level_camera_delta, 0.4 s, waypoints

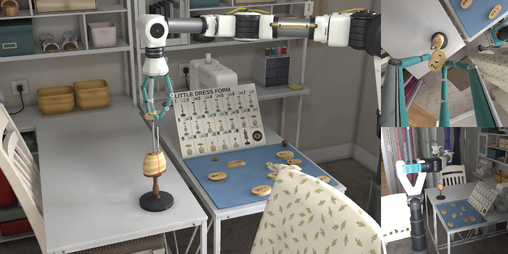R -118 563 1432, 0 100 0, 66 0 -75, 25, tips 0 -47 199, 5 2 200, -4 2 200. Base. Camera 1698, -1 39 92, 100 1 0

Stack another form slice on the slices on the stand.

R495504519500500500499t500508499i488494495m512493495 B500500500
